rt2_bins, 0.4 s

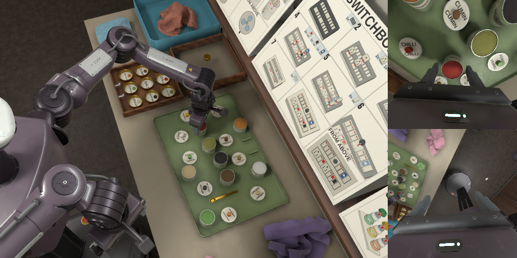R 335 -79 491, 0 0 -100, -48 -88 0, 110. L 455 466 48, 0 0 -100, -30 -95 0, 68. Base. Camera 503 -262 1327, -5 48 -87, 99 12 1

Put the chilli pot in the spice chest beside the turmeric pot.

0 128 128 128 128 128 128 0 128 128 125 128 128 128 98 128 128 128
